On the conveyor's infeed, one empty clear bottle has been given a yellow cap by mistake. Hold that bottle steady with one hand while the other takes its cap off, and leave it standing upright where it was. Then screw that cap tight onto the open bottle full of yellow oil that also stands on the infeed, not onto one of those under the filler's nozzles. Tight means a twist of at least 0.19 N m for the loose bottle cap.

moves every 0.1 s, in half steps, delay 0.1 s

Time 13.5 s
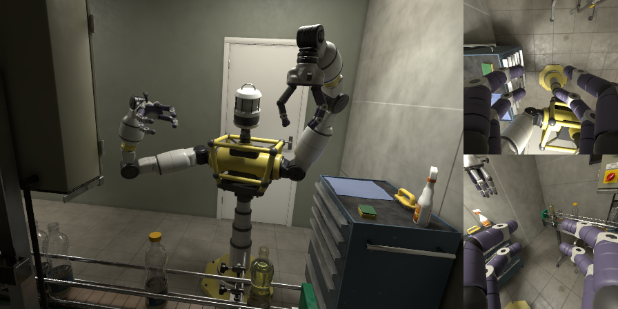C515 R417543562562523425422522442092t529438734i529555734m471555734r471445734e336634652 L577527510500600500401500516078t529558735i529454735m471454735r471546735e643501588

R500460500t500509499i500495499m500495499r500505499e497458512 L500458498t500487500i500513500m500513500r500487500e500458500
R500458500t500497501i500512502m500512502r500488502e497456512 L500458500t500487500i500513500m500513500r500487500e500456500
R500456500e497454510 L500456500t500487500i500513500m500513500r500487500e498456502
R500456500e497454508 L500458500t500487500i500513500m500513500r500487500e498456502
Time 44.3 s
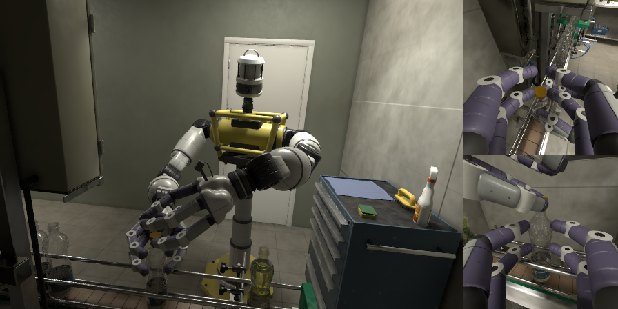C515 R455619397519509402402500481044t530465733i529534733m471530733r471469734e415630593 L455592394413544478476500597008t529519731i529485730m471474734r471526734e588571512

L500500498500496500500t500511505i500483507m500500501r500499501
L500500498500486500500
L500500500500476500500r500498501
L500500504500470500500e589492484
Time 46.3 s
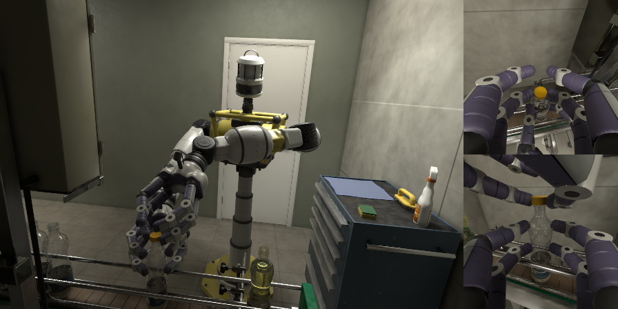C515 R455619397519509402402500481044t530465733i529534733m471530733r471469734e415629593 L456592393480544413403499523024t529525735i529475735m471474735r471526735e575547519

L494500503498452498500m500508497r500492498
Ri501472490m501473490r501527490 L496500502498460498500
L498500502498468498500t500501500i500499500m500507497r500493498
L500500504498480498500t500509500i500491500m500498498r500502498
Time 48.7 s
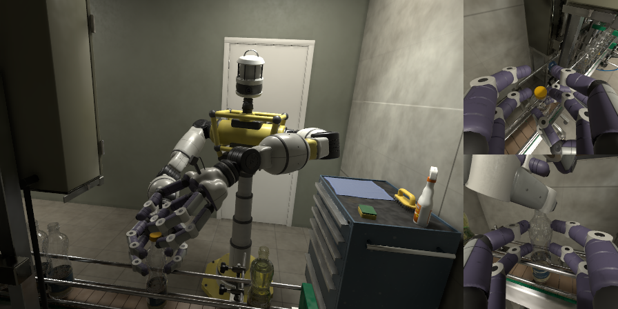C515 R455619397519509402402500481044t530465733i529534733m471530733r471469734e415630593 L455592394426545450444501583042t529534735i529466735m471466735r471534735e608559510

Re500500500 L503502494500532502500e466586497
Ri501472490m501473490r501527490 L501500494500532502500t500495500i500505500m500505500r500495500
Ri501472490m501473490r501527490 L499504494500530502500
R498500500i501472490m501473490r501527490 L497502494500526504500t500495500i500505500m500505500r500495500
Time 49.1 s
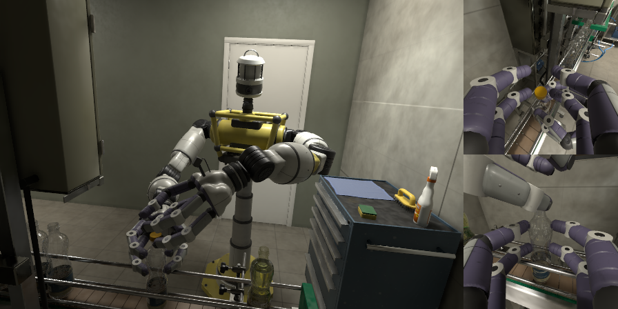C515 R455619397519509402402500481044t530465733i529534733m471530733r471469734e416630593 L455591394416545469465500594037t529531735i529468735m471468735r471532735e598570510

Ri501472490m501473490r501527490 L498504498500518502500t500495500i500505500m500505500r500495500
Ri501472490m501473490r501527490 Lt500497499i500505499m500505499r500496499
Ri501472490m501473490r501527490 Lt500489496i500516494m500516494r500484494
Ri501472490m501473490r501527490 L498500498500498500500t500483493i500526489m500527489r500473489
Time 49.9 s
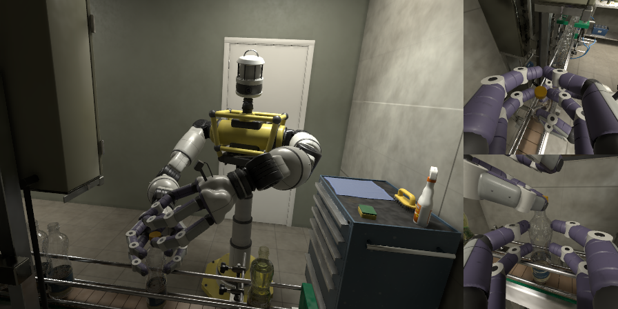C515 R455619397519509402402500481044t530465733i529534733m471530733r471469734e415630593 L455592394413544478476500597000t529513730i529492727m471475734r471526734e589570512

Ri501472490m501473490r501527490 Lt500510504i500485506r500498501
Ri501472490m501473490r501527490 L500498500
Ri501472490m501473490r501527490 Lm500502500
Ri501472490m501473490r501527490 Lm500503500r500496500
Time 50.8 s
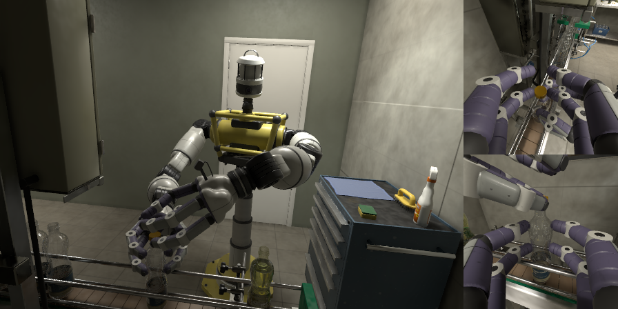C515 R455619397519509402402501481044t530465733i529534733m471530733r471469734e415630593 L455591393414544476473499596024t529525735i529476734m471473735r471527736e592570512

Ri501472490m501473490r501527490 L500498504498470500500r500494498
Ri501472490m501473490r501527490 L498498504498468500500r500494498e578476491
Ri501472490m501473490r501527490 L497498506498468502500r500493497
Ri501472489m501473490r501527490 L497498506500470502500
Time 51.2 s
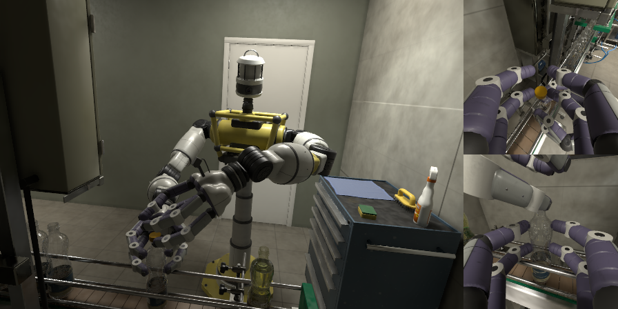C515 R455619397519509402402501481044t530465733i529534733m471530733r471469734e415629593 L455591393422544456452501587024t529525735i529475734m471474735r471527735e607566509

Ri501472489m501473490r501527490 L499500506500472500500m500505498r500493497
Ri501472489m501473490r501527490 L498500502500474500500r500493498e501422508
Ri501472489m501473490r501527490 L498500502502474500500m500506498
Ri501472489m501473490r501527490 L498502502502472500500m500507498r500493499
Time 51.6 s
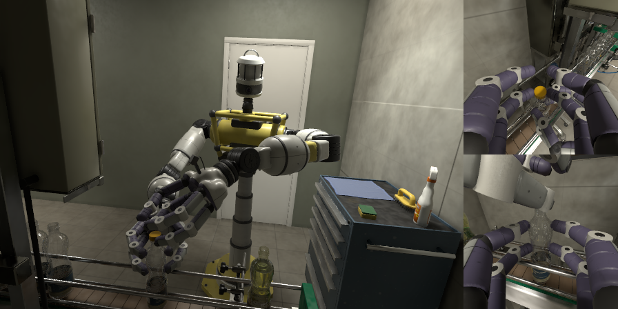C515 R455619397519509402402501481044t530465733i529534733m471531733r471469734e415629593 L455591393430543443437500578024t529525735i529475734m471473735r471526734e610556510

Ri501472489m501473490r501527490 L498502502502470498500e469454511
Ri501472489m501473490r501527490 L496502502502470498500m500508498
Ri501472489m501473490r501527490 L494502503502466498500
Ri501472489m501473490r501527490 L494502501502456498500
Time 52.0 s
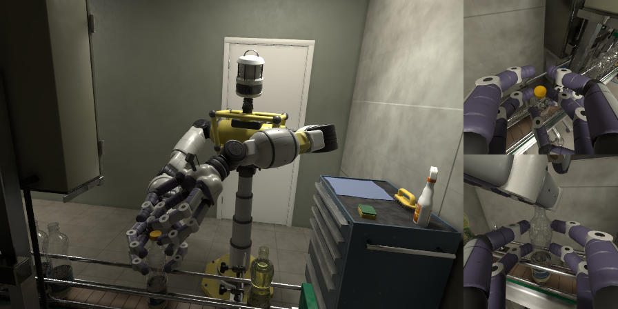C515 R455619397519509402402500481044t530465733i529534733m471530733r471469734e415629593 L455591394445544429421500561024t529525734i529475734m471473735r471526735e603545512

Ri501472489m501473490r501527490 L494502501500448500500m500509497
Ri501472489m501473490r501527490 L492502501500446500500e390488526
Ri501472489m501473490r502527490 L492502499500442498500m500510497e367496538
Ri502472489m502473490r502527490 L492500499500444498500r500492498
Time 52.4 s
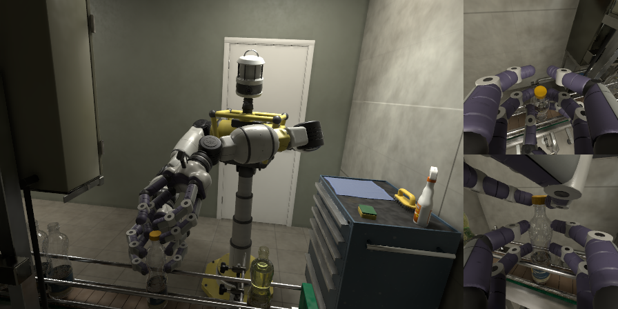C515 R455619397519509402402500481044t530465733i529534733m471530733r471469734e415629593 L456591393468544416406499535024t529525735i529475734m471473735r471526735e590544515

Ri502472489m502473490r502527490 L492502501500444498500
Ri502472489m502473490r502527490 L494502501500448498500m500510497
Ri502471489m502473490r502527490 L494502503498456498500
Ri502471489m502473490r502527490 L496504504498466498500m500511497
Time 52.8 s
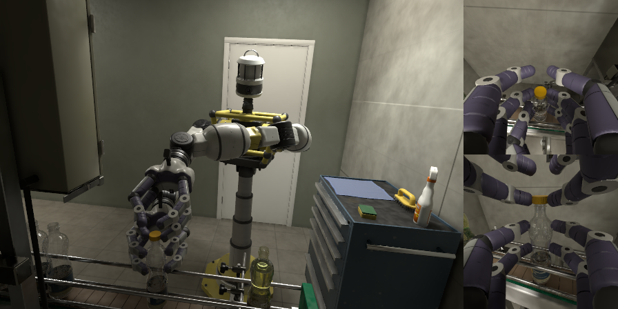C515 R455619397519509402402501481044t530465733i529534733m471530733r471469734e415629593 L455591393502545411400500497024t529525735i529475734m471473735r471526735e555549528

Ri502471489m502473490r502527490 L500504504498476498500t500509500i500491500m500501497r500501498
Ri502472489m502473490r502527490 Lm500500497r500503498
Ri502472489m502473490r502527490 Lm500499497r500504498
Ri502472490m502473490r502527490 L504504500498504500500m500498499r500504499
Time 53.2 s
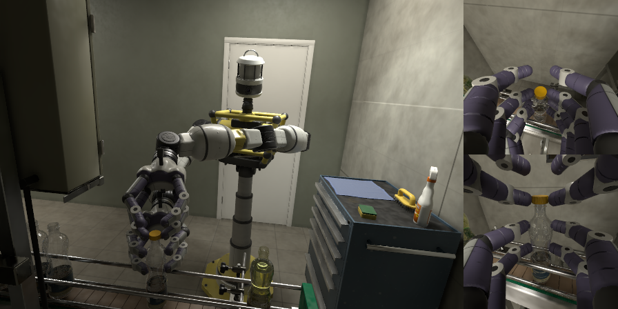C515 R455619397519509402402500481044t530465733i529534733m471530733r471469734e415629593 L456591393511544411401500487039t529533735i529468734m471473733r471528733e543554535

Ri502472490m502473490r502527490 L502504500500512500500m500497500r500504500
Ri502472490m502473490r502527490 L504504498500524500500m500496501r500504501
Ri502472489m502473490r502527490 L506502497502536500500m500496502r500503502
Ri502472489m502473490r502527490 L508504497504548500500m500496502e651448435
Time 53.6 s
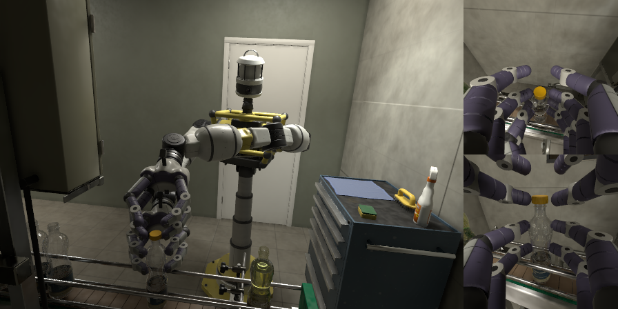C515 R455619397519509402402500481044t530465733i529534733m471530733r471469734e415630593 L455591393499542409400501502042t529534735i529466734m471468733r471533734e560548526

Ri502472490m502473490r502527490 L510502497504554502500e658458442
Ri502472490m502473490r502527490 L508504499506560501500e660476450
Ri502472490m502473490r502527490 L508504497506566501500e655494456
Ri502472490m502473490r502527490 L510502495506562501500e630502469
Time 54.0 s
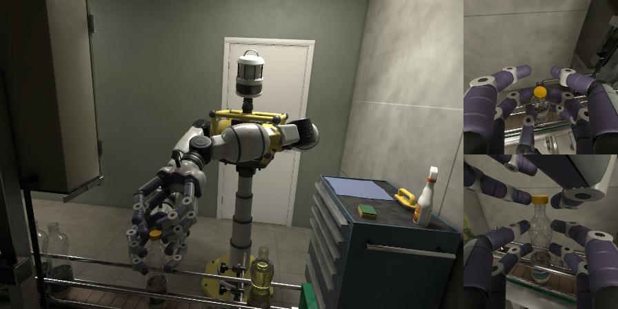C515 R455619397519509402402500481044t530465733i529534733m471530733r471469734e415630593 L455591393469543415406502535042t529534735i529466734m471466734r471534735e582542518

Ri502472489m502473490r502527490 L506500497504554502500e601506481
Ri502472489m502473490r502527490 L502500500504550502500
Ri502472490m502473490r502527490 L504500498502542504500
Ri502472490m502473490r502527490 L506498495502532504500
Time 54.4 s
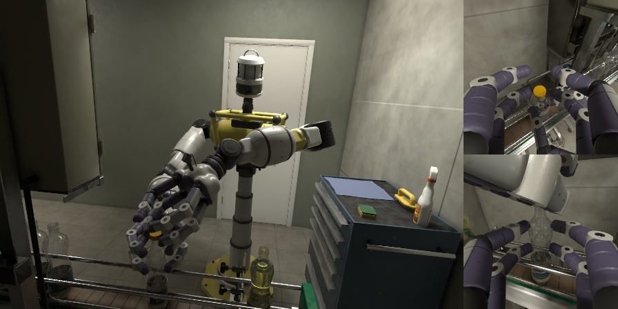C515 R455619397519509402402500481044t530465733i529534733m471530733r471469734e415630593 L455592393439544434427501568042t529534735i529466734m471466734r471534735e604544513

Ri502472490m502473490r502527490 L504498496502528502500
Ri502472489m502473490r502527490 L500498496500526502500
Ri502472490m502473490r502527490 L501498494500526502500
Ri502472490m502473490r502527490 L502500496500528502500e507590487
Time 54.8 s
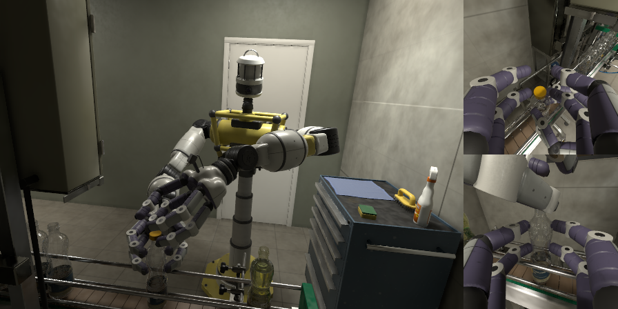C515 R455619397519509402402500481044t530465733i529534733m471530733r471469734e415630593 L455591393428545447441501581042t529534735i529466734m471466734r471534735e608552511

Rt499520493i502472490m502473490r502527490 L501498494500530502500
Ri502472489m502473490r502527490 L503502492500532502500e472592496
Ri502472489m502473490r502527490 L503502492500532504500t500499500i500501500m500501500r500498500e452578500
Ri502472490m502473490r502527490 L501506494500530502500t500495500i500505500m500505500r500494500e434550506
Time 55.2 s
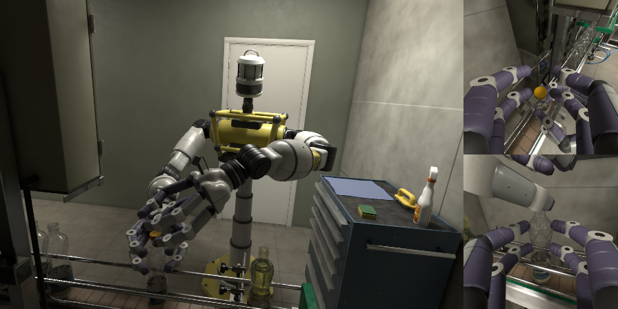C515 R455619397519509402402500481044t529465733i529534733m471531733r471469734e415630593 L455590394419545462458501591042t529534735i529466734m471466734r471534735e606565509

Ri502472490m502473490r502527490 L499504492500528502500
Ri502472489m502473490r502527490 L496504498500522502500t500495500i500505500m500505500r500494500
Ri502472489m502473490r502527490 L496504500500512502500t500495500i500505500m500505500r500495500
Ri502472490m502473490r502527490 Lt500497499i500505499m500505499r500494498
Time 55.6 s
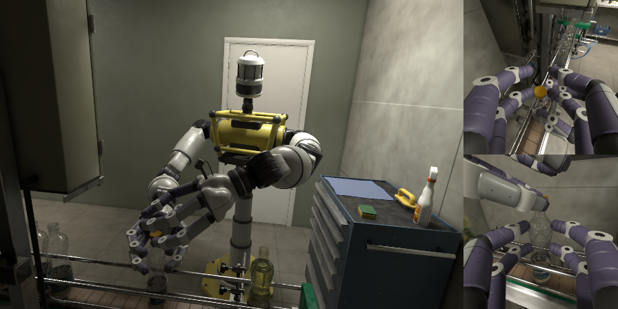C515 R455619397519509402402500481044t529465733i529534733m471530733r471469734e415630593 L455591394412544479477500597029t529527734i529472734m471471735r471527735e588570512

Ri502472490m502473490r502527490 Lt500490496i500515495m500517494r500484494
Ri502472490m502473490r502527490 Lt500483493i500525489m500527489r500473488
Ri502472489m502473490r502527490 Lt500486494i500521491m500526489r500474489
Ri502472490m502473490r502527490 Lt500494498i500509496m500523491r500477491
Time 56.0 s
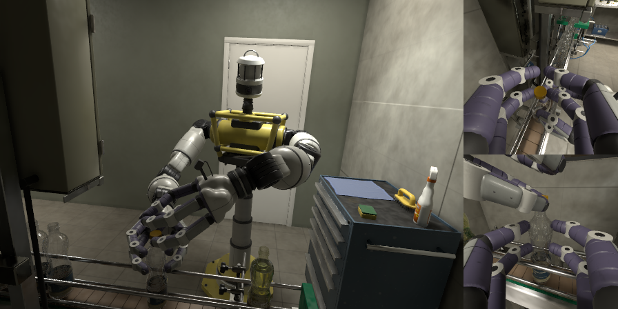C515 R455619397519509402402500481044t529465733i529534733m471530733r471469734e415630593 L455591394413544478476500597000t529514729i529491727m471474734r471525734e588570512

Ri502472490m502473490r502527490 Lt500512506i500483508m500501501r500500501
Ri502472490m502473490r502527490 L498500498
Ri502472489m502473490r502527490 Lm500502501r500500501
Ri502472489m502473490r502527490 L498502500t500503501
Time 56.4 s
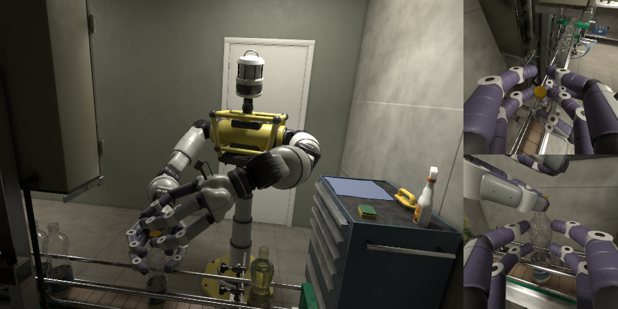C515 R455619397519509402402500481044t529465733i529534733m471530733r471469734e415630593 L455591394413544478476500597022t529525735i529476734m471472735r471527735e587570513

Ri502472489m502473490r502527490 Lm500504500r500498500
Ri501472489m502473490r502527490
Ri501472490m501473490r501527490 L498502498500492500500m500505499r500497500
Ri501472490m501473490r501527490 L498500498500482500500
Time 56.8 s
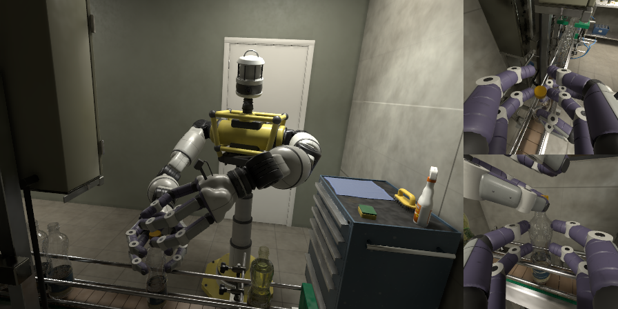C515 R455619397519509402402501481044t529465733i529534733m471531733r471469734e415630593 L455591394413544478475500597024t529525735i529475735m471473736r471527735e588570512

Ri501471489m501473490r501527490 L498500502500474500500m500505498r500496499
Ri501471489m501473490r501527490 L498500504500470502500r500495498e585484489
Ri501471489m501473490r501527490 L497500506500470502500
Ri501471489m501473490r501527490 L499500506500470502500r500494498
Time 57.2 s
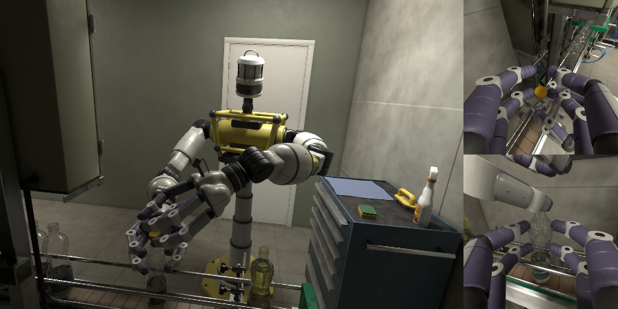C515 R455619397519509402402501481044t529465733i529534733m471530733r471469734e415630593 L454591393419544461457500590024t529525735i529475735m471474735r471527735e602569510

Ri501471489m501473490r501527490 L498500504500470500500m500505498
Ri501472489m501473490r501527490 L498500504500472500500e512444505
Ri501471489m501473490r501527490 L498500504502472500500m500506498e501458506
Ri501472489m501473490r501527490 L498500502502472500500m500507498r500494499e486472503
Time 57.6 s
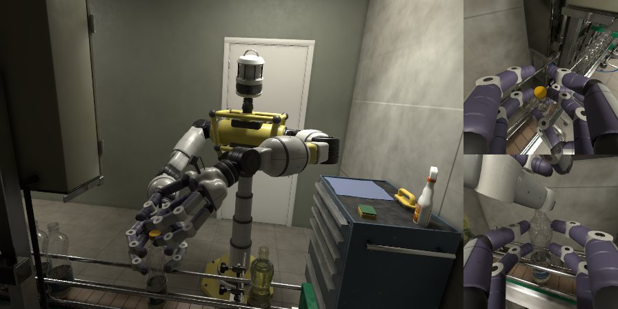C515 R455619397519509402402501481044t529465733i529534733m471531733r471469734e415629593 L454591393429543445439501579024t529525735i529475735m471473735r471526735e609558510

Ri501472489m501473490r501527490 L496500502502468498500e474480504
Ri501472490m501473490r501527490 L494498503502464500500m500508497r500494498
Ri501472490m501473490r501527490 L492498503502458500500
Ri501472490m501473490r501527490 L492498501500452500500m500509497e425474515
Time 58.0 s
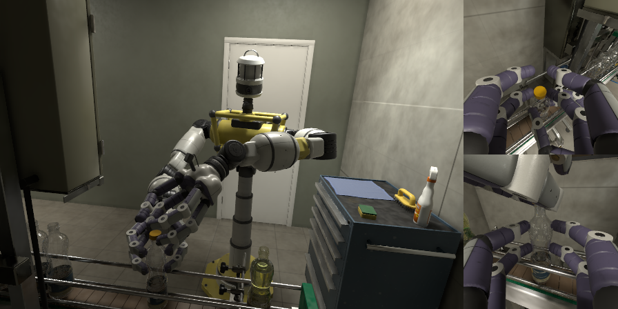C515 R455619397519509402402500481044t529465733i529534733m471531733r471469734e415630593 L455591393443544430423500563024t529525735i529475735m471472735r471525735e606554511

Ri501472490m501473490r501527490 L492498501500446498500m500510497e402474523
Ri501472489m501473490r501527490 L492496501500442498500
Ri501472489m501473490r501527490 L492496501500442498500m500511497
Ri501472490m501473491r501527490 L492496501500444500500
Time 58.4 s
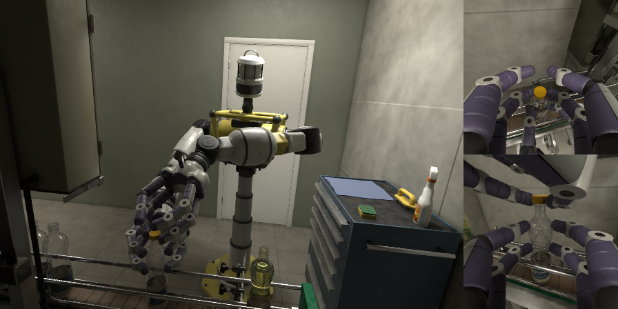C515 R455619397519509402402501481044t529465733i529534733m471531733r471469734e415630593 L455591393470544415405500533024t529525735i529475735m471473735r471525735e589550514

Ri501471489m501473490r501527490 L492494503500446500500m500511496
Ri501471489m501473490r501527490 L494494503500450498500m500512496
Ri501471490m501473490r501527490 L494496503498458498500
L496502504498466498500
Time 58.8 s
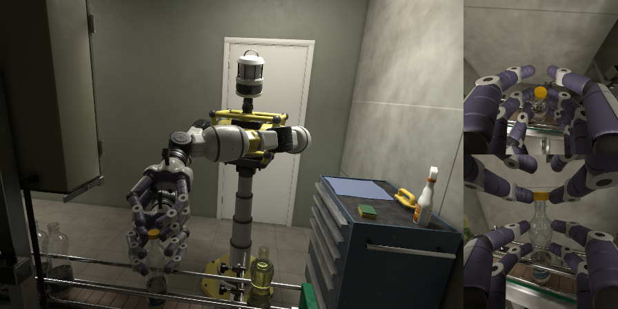C515 R455619397519509402402501481044t529465733i529535733m471531733r471469734e415630593 L455590392500545411400499500024t529525735i529475735m471474735r471526735e561552524

L500500504498476498500m500511496r500493498
L502492504r500492498
L502488504
L504492502r500491497
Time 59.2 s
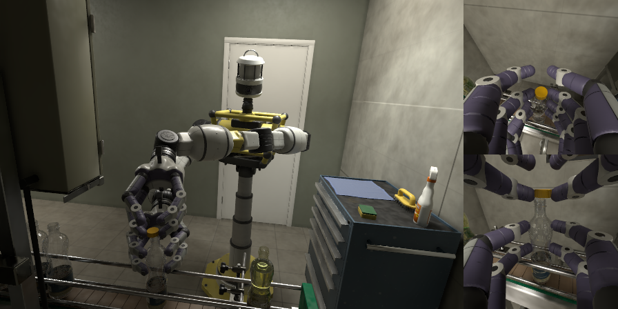C515 R455619397519509402402500481044t529465733i529534733m471531733r471469734e415630593 L455588393512544411401500487024t529525735i529475735m471475734r471528735e540556537

Lm500510497r500490497
hold
Lr500489497
L500502500
Lr500488496
Lm500510498r500488496
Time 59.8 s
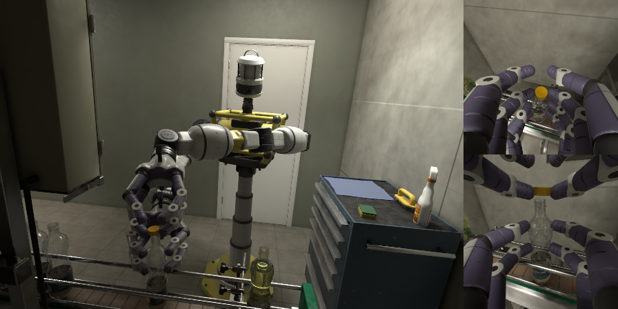C515 R455619397519509402402500481044t529465733i529534733m471531733r471469734e415630593 L455588393512544411401500486024t529525735i529475735m471475734r471527735e540556537

L500502500r500487496
hold
Lr500487496
Lm500511496
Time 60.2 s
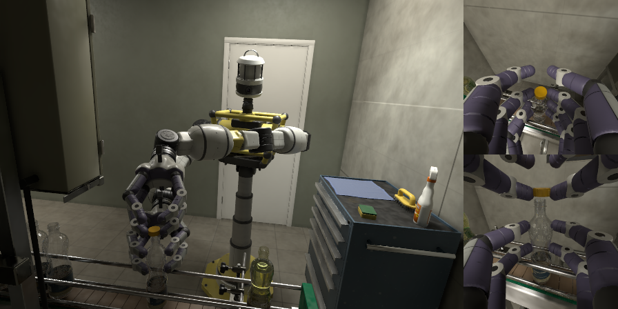C515 R455619397519509402402500481044t529465733i529534733m471531733r471469734e415630593 L455588393512544411401500486024t529525735i529475735m471474735r471526735e540556537

L500500500
R498508500 L502492500
R498512500t500516495i501477493m501478493r501522493 L506482499500498500500r500487495
Rt500506499i500491498m500492498r500509498 L518472500500494500500
Rt500499500i500501500m500501500r500499500 L530468503500494500500
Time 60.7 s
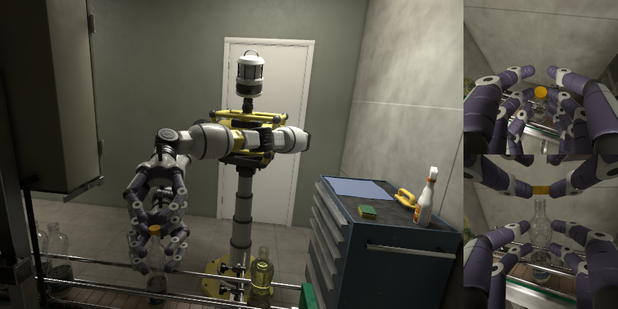C515 R455619397519509402402500481044t529465733i529535733m471531733r471469734e415630593 L456586393513543411401500485024t529525735i529475735m471474735r471526735e540555537

Rt500497500i500503500m500503500r500497500 L548472502500492500500m500512495
Rt500496499i500504499m500504499r500496499 L560480501502492502500m500513495
R500502502t500484500i500515500m500519500r500481500 L562486503502492502500
R497500508t500475500i500524500m500528500r500472499 L565490504502492500500
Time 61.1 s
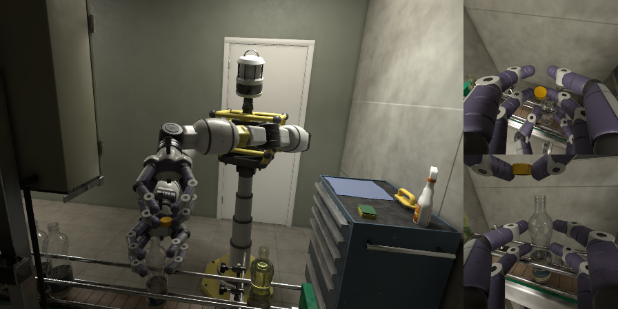C515 R455620397519509402402500481053t529460733i529539733m471536733r471464734e415630593 L466580394517543411402499481024t529525735i529475735m471474735r471525734e554548529

R494496527t500483501i500517501m500522501r500478500 L567496504502490500500
R490492551t500494501i500508501m500509501r500491501 L567498504504490500500m500514495
R483480584t500502501r500500501 L565500504504490500500
R483470604498496498500i500499500 L567500504502490500500
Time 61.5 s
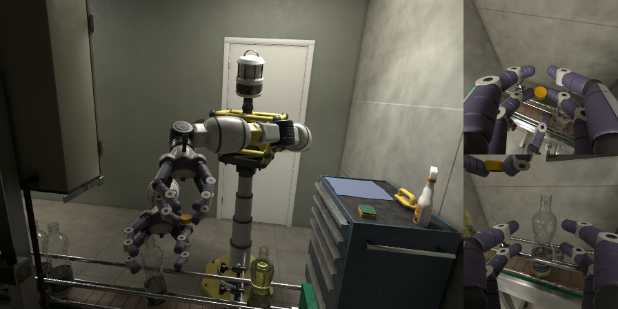C515 R454619404518510402402500482092t529441734i529559734m471559735r471440735e410639601 L479579395522543412403499476024t529525735i529475735m471474735r471526734e567544523

R526468586496490498500m500499500r500502500 L569502504502488500500r500487496
R582476543496486498500 L567504504502488498500m500514495
R623484505496484498500 L568508502504488498500
R632492489496484498500 L570510502504490500500r500486495
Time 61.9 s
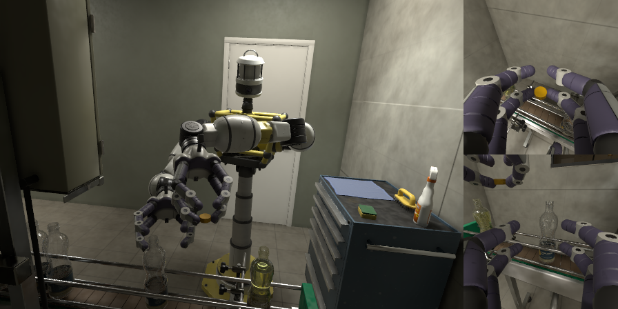C515 R459614419523508403403500477090t529442735i529558734m471558735r471442735e406645607 L491579396527543414405499470024t529525735i529475735m471474735r471526735e575542520

R633496482494482499500 L565508504502490500500m500514495
R633500481494482499500 L567510504502490500500
R630500477496482498500 L566510502502488500500m500515495
R628504477496484498500 L567508504502488500500
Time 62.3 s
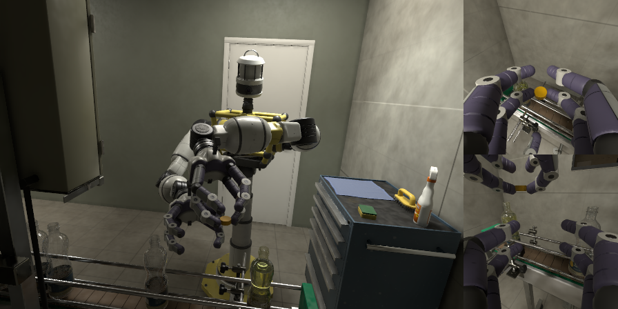C515 R486613416534504406406500466090t529442735i529558734m471558735r471442735e415641600 L505581397532543416406500465024t529525735i529475735m471474734r471526735e585541517

R619504478496486498500 L561508505502490500500
R606512477498490500500 L553510505502492500500r500485495
R574516476500494500500 L542510502502494500500
R546526478 L532506501502494500500
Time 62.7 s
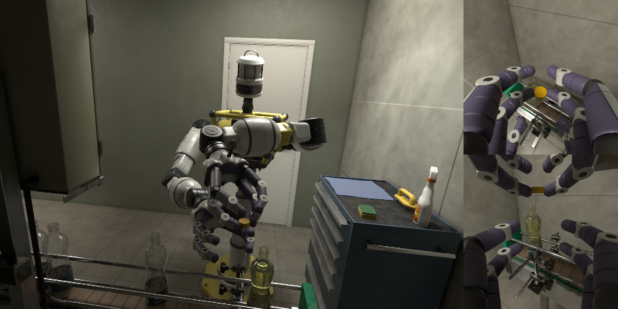C515 R513614410543501410410500457090t529442735i529558734m471558735r471442735e429633591 L518583398537544418409499459024t529525735i529475735m471474734r471526735e596540515

R519520484 L518502500
Lm500516495
R500500500
hold
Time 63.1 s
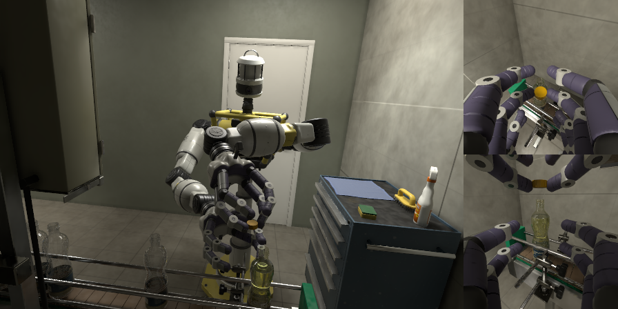C515 R517618408543501410410500457090t529442735i529558734m471558735r471442735e432632590 L522583398538544419410500457024t529525735i529475735m471474734r471526735e597540515

R500500500 Lr500484495
hold
hold
R500500500 L500498500
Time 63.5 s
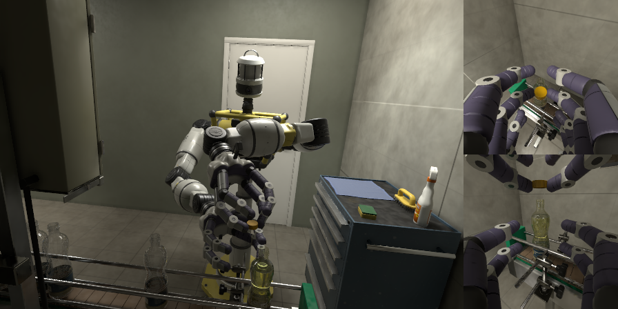C515 R517618408544502410410500456090t529442735i529558734m471558735r471442735e432632590 L522583398539544419410500457024t529525735i529475735m471474735r471526735e597540515

Lr500484494
Lm500516495
hold
Lr500484494
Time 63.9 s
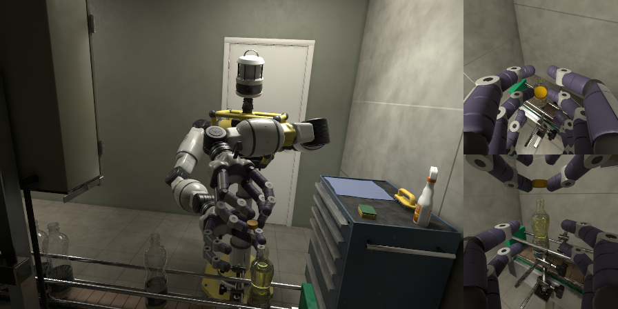C515 R517618408544502410410500456090t529442735i529558734m471558735r471442735e432632590 L522583398539544419410500457024t529525735i529475735m471474735r471526735e597540515

Lm500517494
R500492500 Lr500484494
R502474500
R502464498
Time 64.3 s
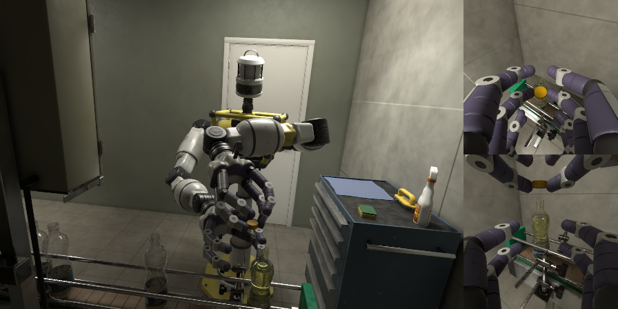C515 R517617408543502410410500457090t529442735i529558734m471558735r471442735e432632590 L522583398539544419410500457024t529525735i529475735m471474735r471526735e597540515

R502476500 Lr500483494
Lm500518494
hold
R500502498498500500500
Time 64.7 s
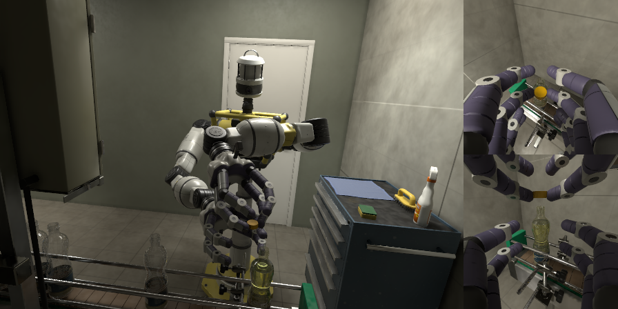C515 R518613408544502410410500456090t529442735i529558734m471558735r471442735e432630589 L522583398539544419410500457024t529525735i529475735m471474735r471526735e597540515

hold
hold
Lm500518493
R500498500
L500498500
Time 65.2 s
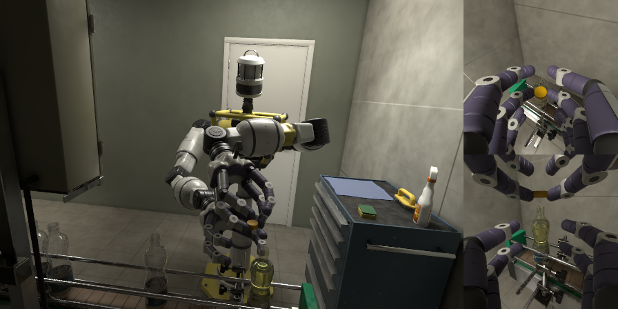C515 R518613408543501410410500456090t529442735i529558734m471558735r471442735e432630589 L522583398539544419410500457024t529525735i529475735m471474735r471526735e597540515

Re496502498 Lm500518493e500504500
hold
Re496510496 Lm500519493e500510502
Re498512496 Le498510502
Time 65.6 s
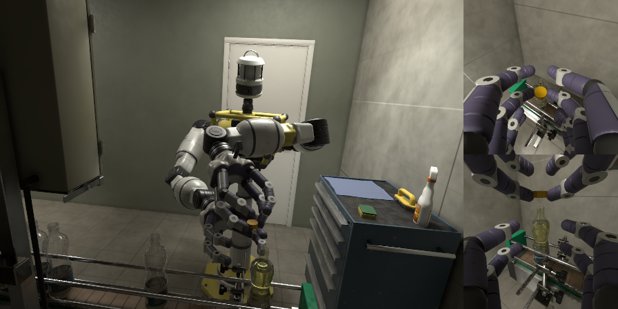C515 R518613408543502410410500457090t529442735i529558734m471558735r471442735e431630589 L522583399539544419410500457024t529525735i529475735m471474734r471526735e597541515

R500500502e498516496 Lr500482494e498514502
Re498516496 Le498512504
Re497518494 Le498516504
Re497520494 Le498518504
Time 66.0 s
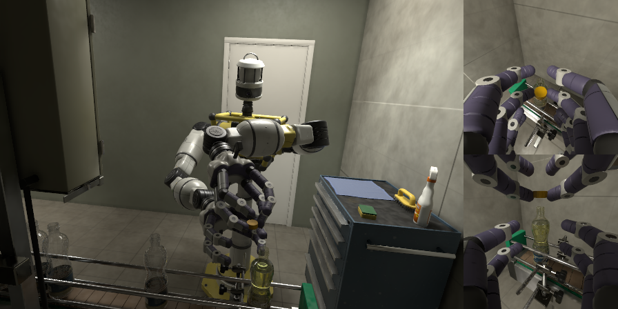C515 R518612408543502410410500457090t529442735i529558734m471558735r471442735e431633588 L522583398539544419410500457024t529525735i529475735m471475734r471526735e597543515

Re497520492 L500498500e498518504
Re497522492 Le497520506
Re497522492 Le497522506
Re497522492 Le497522506
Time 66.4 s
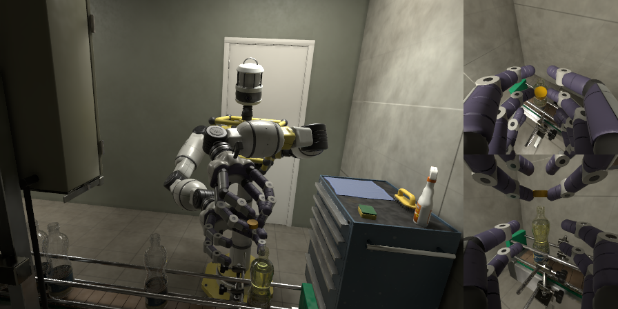C515 R518612408543501410410500457090t529442735i529558734m471558735r471442735e430639586 L522583399539544419410500457024t529525735i529475735m471475734r471526735e596548517

Re497522492 Le497522506
R502498500e497522492 Lr500481493e497522506
Re499522490 L500498500e495524506
Re497522490 L500500500498500498500e495524506
